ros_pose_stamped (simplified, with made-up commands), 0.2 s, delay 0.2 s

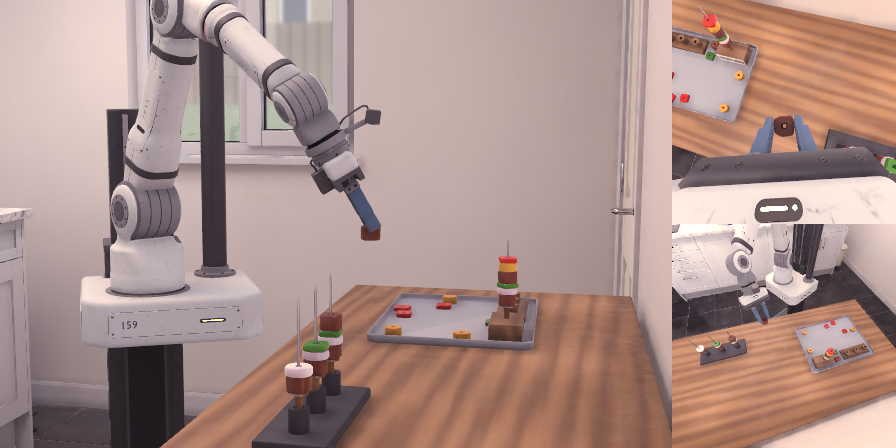R 503 329 246, 5 50 -87, 99 -12 -1, 29. Base. Camera 1973 -102 432, -96 25 -12, 25 97 0
pose: {position: {x: 0.5025, y: 0.3290, z: 0.2463}, orientation: {x: -0.725, y: -0.638, z: -0.190, w: 0.174}}
gripper: {position: 0.0287}
base: {forward: 0.0000, left: 0.0000, turn_left: 0.000}

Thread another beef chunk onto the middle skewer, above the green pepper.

pose: {position: {x: 0.5835, y: 0.2609, z: 0.2549}, orientation: {x: -0.769, y: -0.586, z: -0.200, w: 0.156}}
gripper: {position: 0.0276}
base: {forward: 0.0003, left: 0.0000, turn_left: 0.000}
